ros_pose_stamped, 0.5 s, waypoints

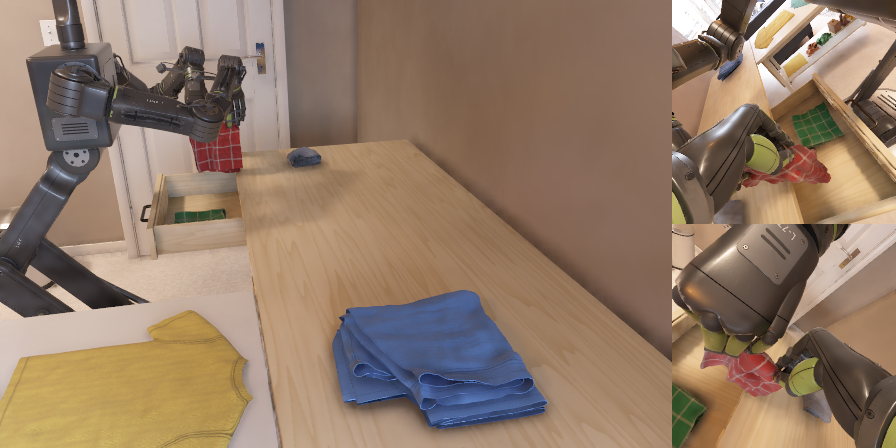R 418 183 952, 0 -1 -100, 0 100 -1, 0, tips 16 36 124, 22 49 125, 3 49 126, -13 47 122, -28 49 109. L 305 180 957, -1 -1 -100, 0 100 -1, 0, tips 15 -33 124, 21 -47 124, 2 -46 125, -12 -47 122, -27 -49 109. Base. Camera 364 -1709 1423, 19 89 -41, 98 -22 -2
right_pose: {position: {x: 0.4182, y: 0.1825, z: 0.9522}, orientation: {x: 0.001, y: 1.000, z: -0.004, w: 0.002}}
right_gripper: {position: 0.0000}
right_thumb: {thumb_x: 0.0156, thumb_y: 0.0359, thumb_z: 0.1238}
right_index: {index_x: 0.0220, index_y: 0.0493, index_z: 0.1254}
right_middle: {middle_x: 0.0029, middle_y: 0.0489, middle_z: 0.1262}
right_ring: {ring_x: -0.0127, ring_y: 0.0472, ring_z: 0.1220}
right_little: {little_x: -0.0277, little_y: 0.0487, little_z: 0.1092}
left_pose: {position: {x: 0.3054, y: 0.1803, z: 0.9569}, orientation: {x: 0.002, y: -1.000, z: 0.004, w: 0.006}}
left_gripper: {position: 0.0000}
left_thumb: {thumb_x: 0.0151, thumb_y: -0.0333, thumb_z: 0.1236}
left_index: {index_x: 0.0210, index_y: -0.0466, index_z: 0.1244}
left_middle: {middle_x: 0.0025, middle_y: -0.0464, middle_z: 0.1248}
left_ring: {ring_x: -0.0122, ring_y: -0.0473, ring_z: 0.1218}
left_little: {little_x: -0.0272, little_y: -0.0492, little_z: 0.1092}
base: {forward: 0.0000, left: 0.0000, turn_left: 0.000}

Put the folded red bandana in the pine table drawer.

right_pose: {position: {x: 0.3592, y: 0.2650, z: 0.9001}, orientation: {x: 0.002, y: 1.000, z: -0.002, w: 0.001}}
right_gripper: {position: 0.0005}
right_thumb: {thumb_x: 0.0193, thumb_y: 0.0708, thumb_z: 0.1067}
right_index: {index_x: 0.0180, index_y: 0.0281, index_z: 0.1149}
right_middle: {middle_x: 0.0049, middle_y: 0.0367, middle_z: 0.1200}
right_ring: {ring_x: -0.0127, ring_y: 0.0476, ring_z: 0.1220}
right_little: {little_x: -0.0277, little_y: 0.0496, little_z: 0.1092}
left_pose: {position: {x: 0.2452, y: 0.2636, z: 0.9044}, orientation: {x: 0.002, y: -1.000, z: 0.005, w: 0.006}}
left_thumb: {thumb_x: 0.0191, thumb_y: -0.0677, thumb_z: 0.1074}
left_index: {index_x: 0.0188, index_y: -0.0279, index_z: 0.1147}
left_middle: {middle_x: 0.0056, middle_y: -0.0366, middle_z: 0.1191}
left_ring: {ring_x: -0.0122, ring_y: -0.0476, ring_z: 0.1218}
left_little: {little_x: -0.0272, little_y: -0.0499, little_z: 0.1092}
base: {forward: -0.0001, left: 0.0000, turn_left: 0.000}
